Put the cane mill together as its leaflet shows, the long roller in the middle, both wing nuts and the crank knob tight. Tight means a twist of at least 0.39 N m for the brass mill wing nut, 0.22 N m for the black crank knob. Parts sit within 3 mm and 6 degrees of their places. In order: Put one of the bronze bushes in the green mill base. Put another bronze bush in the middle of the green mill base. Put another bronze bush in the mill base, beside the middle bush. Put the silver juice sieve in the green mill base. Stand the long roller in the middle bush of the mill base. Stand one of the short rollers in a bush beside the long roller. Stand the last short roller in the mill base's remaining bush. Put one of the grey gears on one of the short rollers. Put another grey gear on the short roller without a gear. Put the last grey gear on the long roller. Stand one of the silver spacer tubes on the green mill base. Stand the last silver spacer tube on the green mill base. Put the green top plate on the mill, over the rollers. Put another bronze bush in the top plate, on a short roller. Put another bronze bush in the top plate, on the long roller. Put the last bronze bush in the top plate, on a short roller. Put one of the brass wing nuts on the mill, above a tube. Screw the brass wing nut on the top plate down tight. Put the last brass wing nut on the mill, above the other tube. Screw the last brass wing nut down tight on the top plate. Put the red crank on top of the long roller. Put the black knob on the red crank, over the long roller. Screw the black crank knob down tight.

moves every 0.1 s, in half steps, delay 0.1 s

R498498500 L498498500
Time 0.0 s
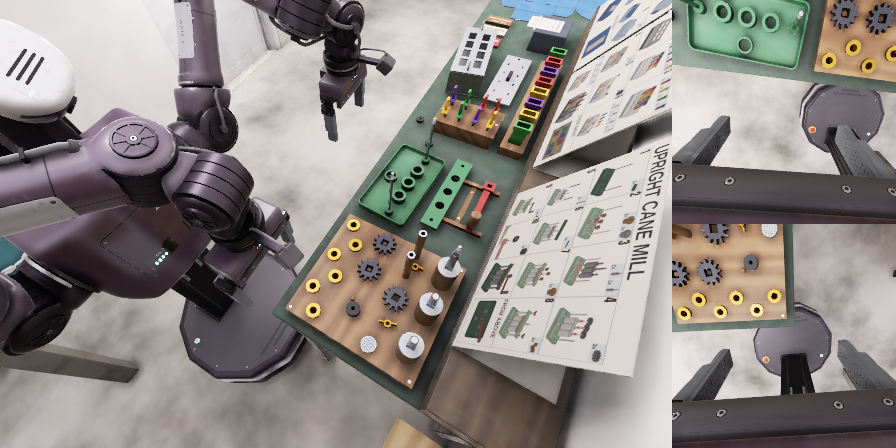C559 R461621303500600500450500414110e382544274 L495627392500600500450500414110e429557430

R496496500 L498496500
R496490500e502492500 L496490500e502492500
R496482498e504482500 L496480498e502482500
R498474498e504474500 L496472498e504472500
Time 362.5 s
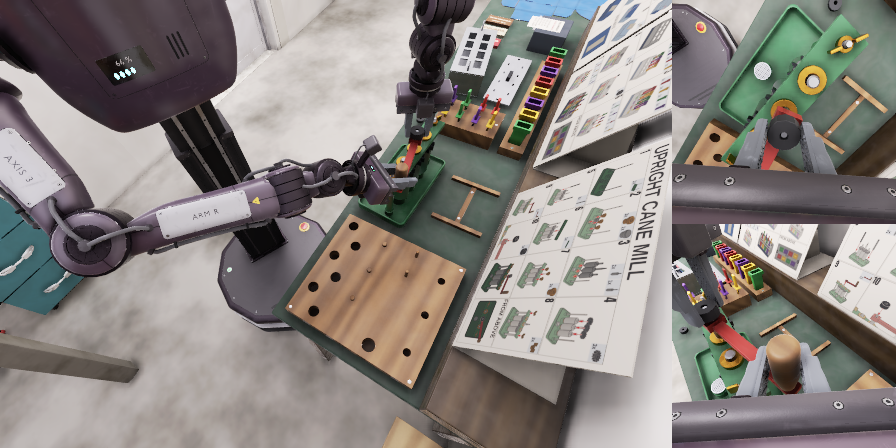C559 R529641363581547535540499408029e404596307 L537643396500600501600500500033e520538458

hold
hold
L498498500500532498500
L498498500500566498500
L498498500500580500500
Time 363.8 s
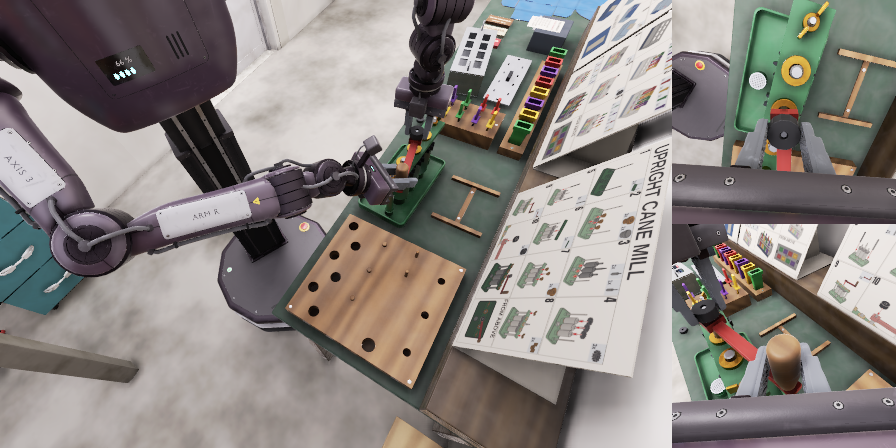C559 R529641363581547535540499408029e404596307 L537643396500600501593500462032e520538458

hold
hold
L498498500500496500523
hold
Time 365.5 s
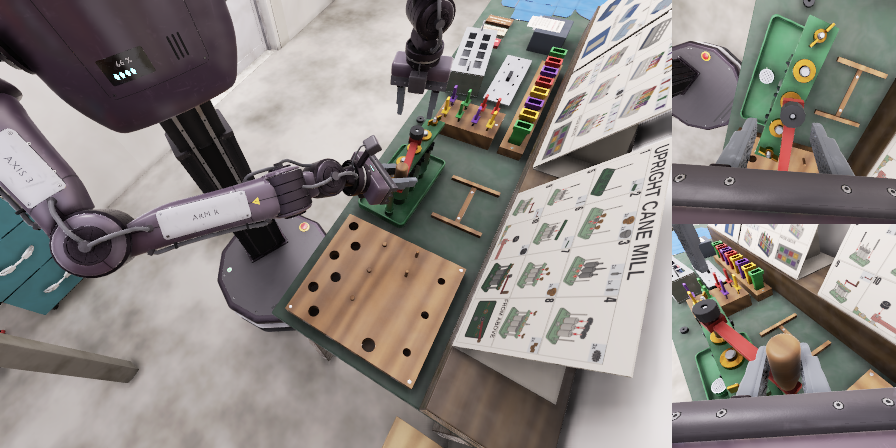C559 R529641363581547535540499408029e404596307 L532627399501600501594500467055e510531466

L460484526
L474490518
L486494508
hold
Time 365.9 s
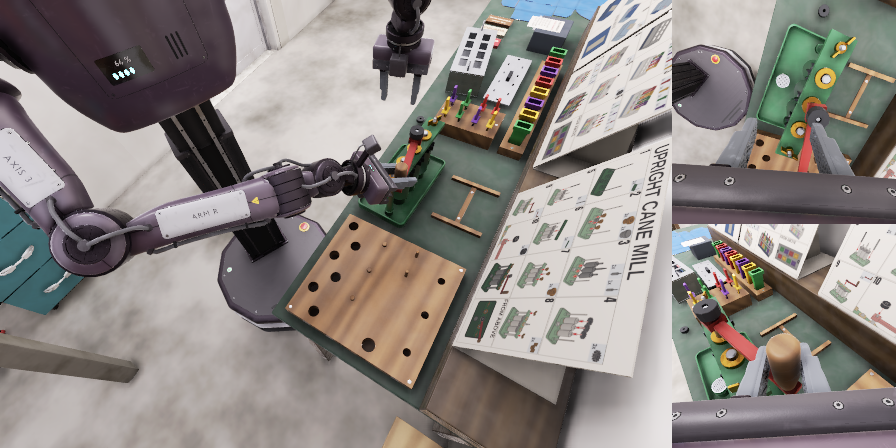C559 R528641363581547535540499408029e404596307 L524624404500600501594500467055e504527469

hold
hold
L496498502
R496498500500500500522
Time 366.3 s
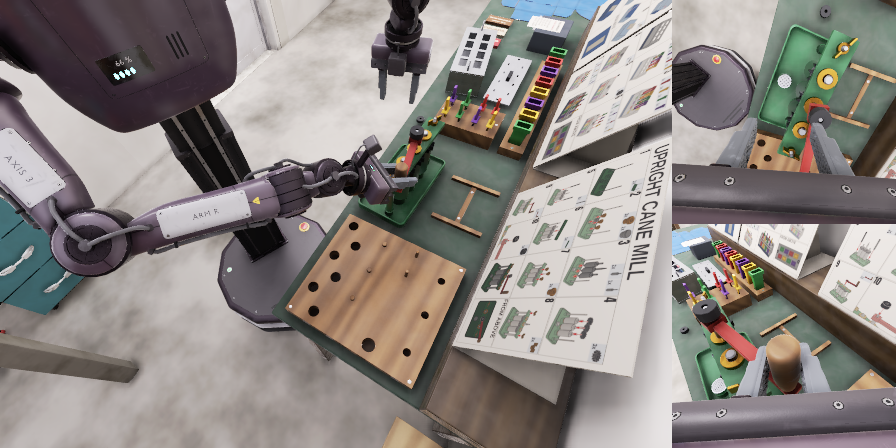C559 R529641363581547535540499408029e404596307 L524624404500600501594500467055e504528469

hold
hold
hold
hold
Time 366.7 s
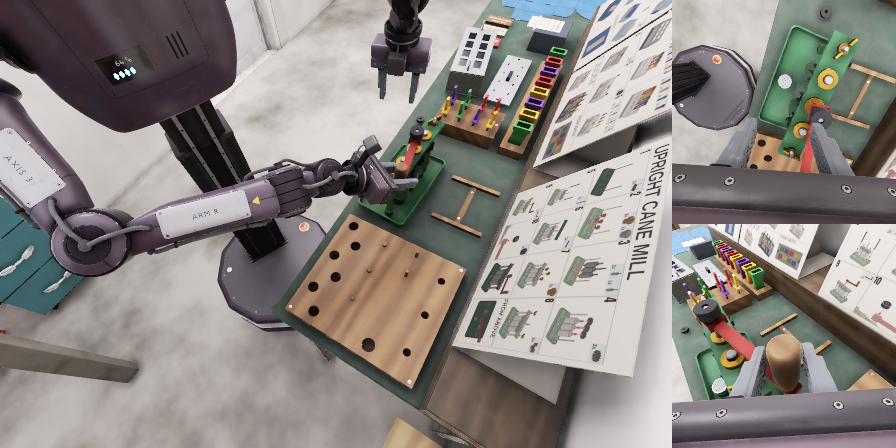C559 R528641363581547535540499408050e404596307 L524623404500600501594500467055e504527469

hold
R496498500
R488492496
R478486492
R464478484
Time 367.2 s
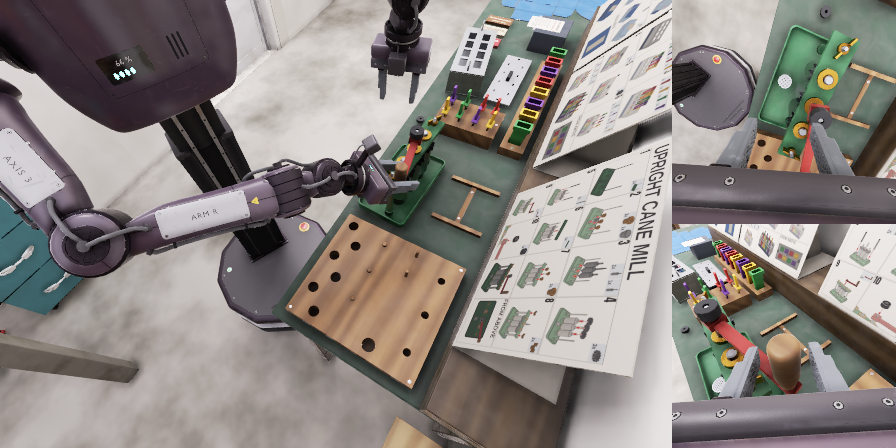C559 R527640363581547535540499408051e402596305 L524624404500600501594500467055e504527469

R450472478
R444466476
R444466476
R446468476502498500500e454484466
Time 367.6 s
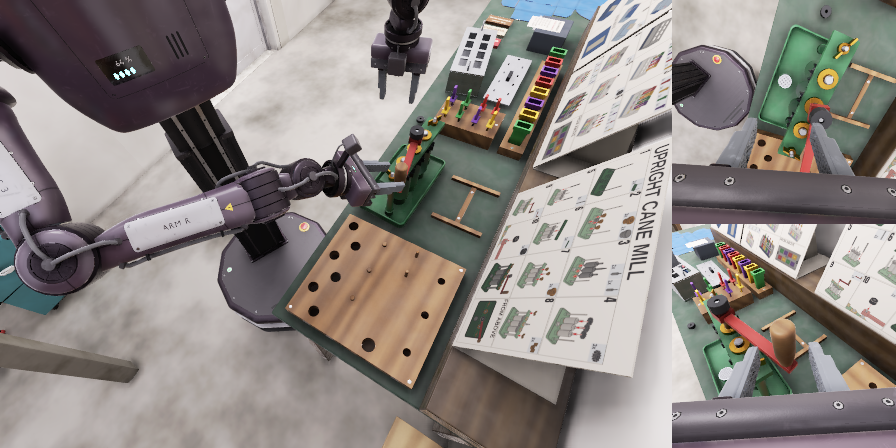C559 R517634358581547535540499408051e391595298 L524623404500600501594500467055e504527469

R448470478e456482468
R460476482
R474484488
R486492496
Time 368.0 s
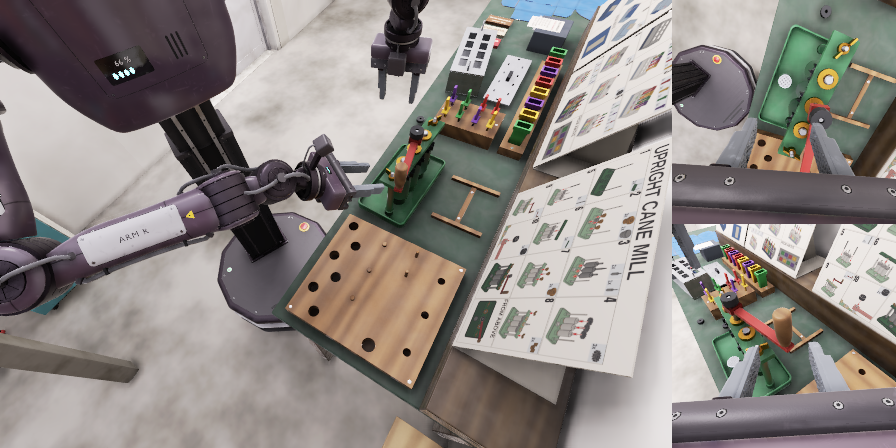C559 R507629353581547536540500409051e383592292 L524623404500600501594500467055e504527469

hold
hold
hold
hold
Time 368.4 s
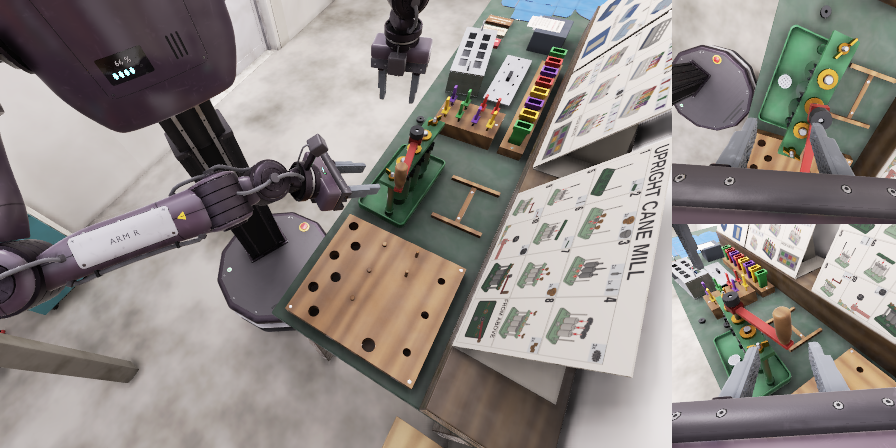C559 R506628353581547536541500409051e382592292 L524624404500600501594500467055e504527469

hold
hold
hold
hold
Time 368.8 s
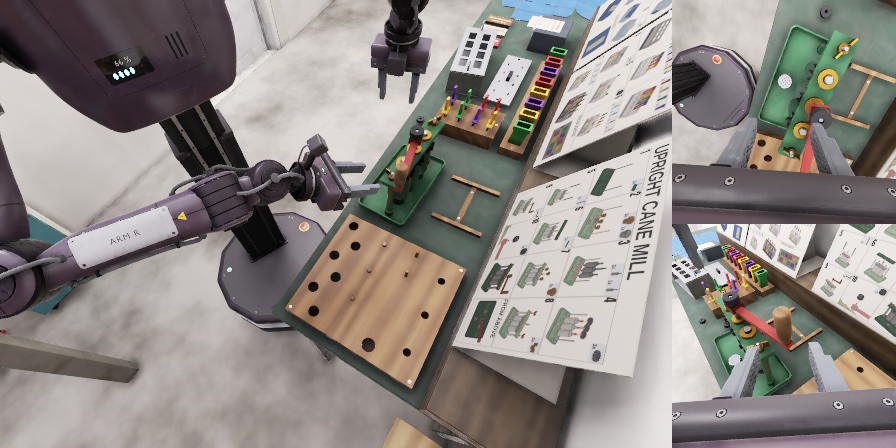C559 R506628353581547536541500409051e382592292 L524623404500600501594500467055e504527469

hold
hold
hold
hold
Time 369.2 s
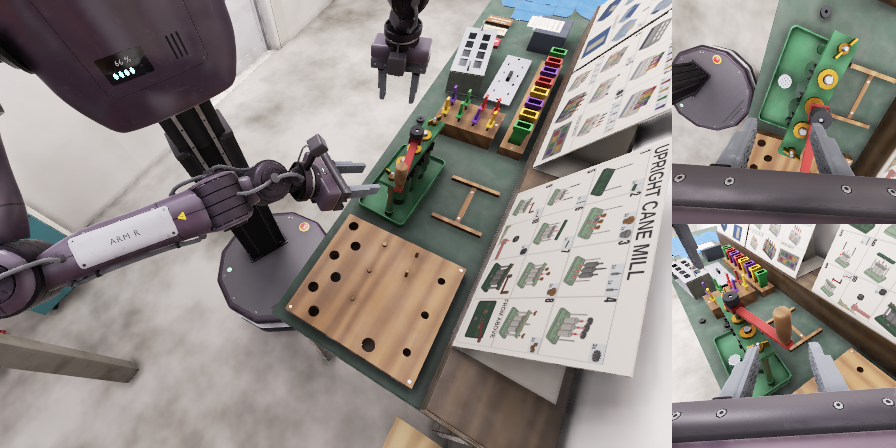C559 R506628353581547536541500409051e382592292 L524624404500600501594500467055e504527469

done
